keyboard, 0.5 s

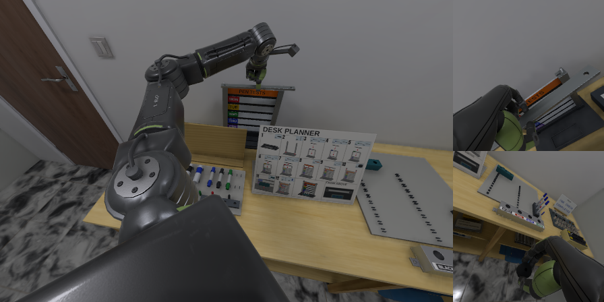R 664 486 -213, 0 100 -1, 53 1 85, 22, tips 15 27 124, 24 65 126, 6 64 125, -10 43 56, -22 41 51. L 130 320 656, 0 100 0, -13 0 -99, 9, tips 18 -30 107, 18 -63 108, 6 -45 62, -10 -43 56, -22 -42 51. Base. Head 58 47. Camera 654, 0 73 68, 100 0 0

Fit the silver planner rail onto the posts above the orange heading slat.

R> s1 x15 L> a3 f2 w41 x9 B 1 -1 0.0
